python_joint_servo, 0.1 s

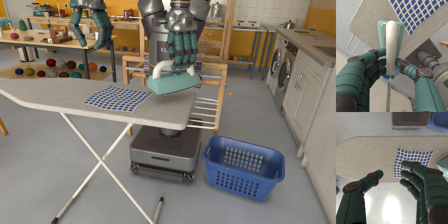R joints 14 28 14 109 -36 49 -66, 631 -267 1127, 0 0 -100, 0 100 0, 59, tips 0 -45 232, 37 42 234, 0 42 234, -37 42 234. L joints -4 35 2 113 -35 39 78, 609 151 1060, -1 0 -100, -72 -69 1, 21, tips 0 22 231, 37 -26 234, 0 -28 234, -37 -30 234. Torso joints 240. Camera 1642 345 1340, -87 -19 -46, -23 97 3
right.servo_j([0.243, 0.494, 0.237, 1.897, -0.632, 0.853, -1.160])
right.gripper.move(0.059)
right.move_thumb(0.000, -0.045, 0.232)
right.move_index(0.037, 0.042, 0.234)
right.move_middle(0.000, 0.042, 0.234)
right.move_ring(-0.037, 0.042, 0.234)
left.servo_j([-0.063, 0.615, 0.033, 1.978, -0.607, 0.678, 1.354])
left.gripper.move(0.021)
left.move_thumb(0.000, 0.022, 0.231)
left.move_index(0.037, -0.026, 0.234)
left.move_middle(0.000, -0.028, 0.234)
left.move_ring(-0.037, -0.030, 0.234)
torso.move(0.240)

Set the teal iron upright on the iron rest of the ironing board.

right.servo_j([0.243, 0.495, 0.236, 1.898, -0.634, 0.851, -1.159])
right.gripper.move(0.060)
right.move_thumb(0.000, -0.046, 0.232)
left.servo_j([-0.036, 0.608, 0.006, 1.949, -0.591, 0.681, 1.448])
left.gripper.move(0.007)
left.move_thumb(0.000, 0.000, 0.221)
left.move_index(0.037, -0.013, 0.230)
left.move_middle(0.000, -0.014, 0.230)
left.move_ring(-0.037, -0.019, 0.231)
torso.move(0.241)
